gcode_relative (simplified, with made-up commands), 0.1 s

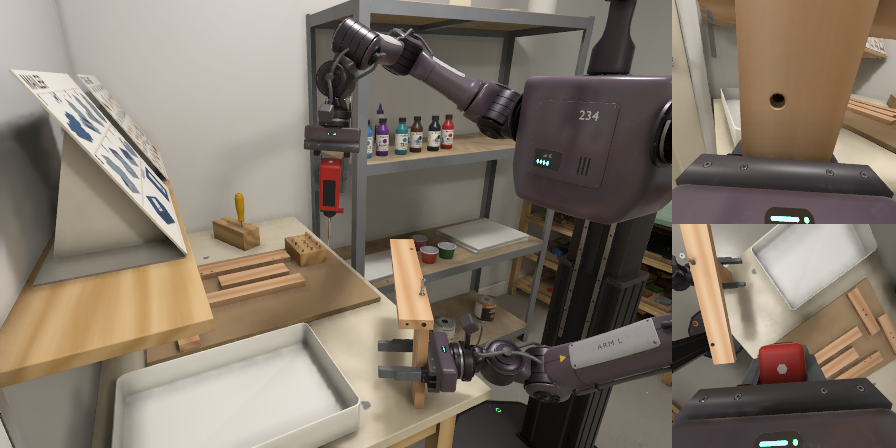R 562 -216 362, 11 7 -99, 85 -52 6, 42. L 563 11 87, 85 -52 -3, -52 -85 1, 59. Base. Camera 893 485 574, -41 -84 -36, -90 44 -1

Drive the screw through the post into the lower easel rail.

T1 G91 G1 X-5.2 Y22.8 Z7.4 A1.2 B1.1 C6.0 S31.7
T2 G91 G1 X-0.1 Y0.4 Z0.1 A0.0 B0.0 C0.0 S49.6
